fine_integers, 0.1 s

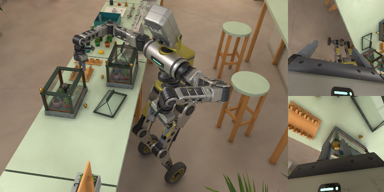R 392 -440 205, 0 0 -100, -3 100 0, 33. L 419 374 382, 0 -26 -97, 0 -97 26, 110. Base. Camera 1031 1019 1315, -48 -58 -66, -79 61 4
39156,-43953,20497,-437,31396,-9,3317,41936,37448,38221,28815,-18,-2,11000,0,0,0

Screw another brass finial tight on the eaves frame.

39256,-43965,20495,-444,31397,-9,1517,41940,37452,38214,28814,-16,-4,11000,-22,-5,3
